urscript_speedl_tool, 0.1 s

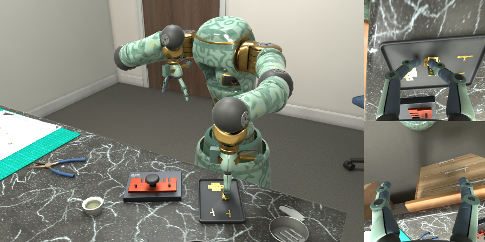R -33 378 936, 0 100 0, 71 0 -70, 83, tips 0 -50 96, 0 49 97. L 80 442 556, -1 100 -2, -17 -2 -99, 8, tips 0 10 96, 0 -9 97. Camera 457, -1 45 89, 100 3 0

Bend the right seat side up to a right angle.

speedl(in_tool([0.003, -0.001, -0.001, 0.00, 0.00, 0.00]), a=5) # right
rq_move(0) # right
set_thumb([0.000, 0.000, 0.000]) # right
set_index([0.000, 0.000, 0.000]) # right
speedl(in_tool([-0.002, -0.001, 0.017, 0.00, 0.00, 0.00]), a=5) # left
rq_move(231) # left
set_thumb([0.000, 0.000, 0.000]) # left
set_index([0.000, 0.000, 0.000]) # left
